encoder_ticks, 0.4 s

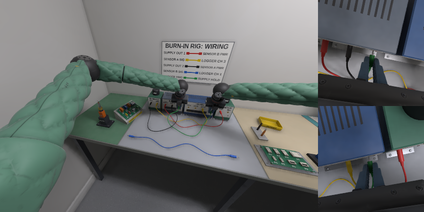R joints 105 42 -113 102 -101 65 -116, 860 -191 81, 34 0 -94, -1 -100 0, 11. L joints 104 28 -112 98 80 -67 73, 861 38 81, 34 0 -94, -1 -100 0, 11. Torso joints 563. Base. Camera 152 20 541, 82 20 -54, 24 -97 0
3244,2523,762,3214,903,2789,732,11,3233,2365,778,3164,2963,1289,2878,11,563,0,0,2048

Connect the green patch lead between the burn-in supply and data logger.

3240,2516,764,3196,905,2787,722,0,3229,2361,781,3148,2964,1291,2866,0,563,0,0,2048
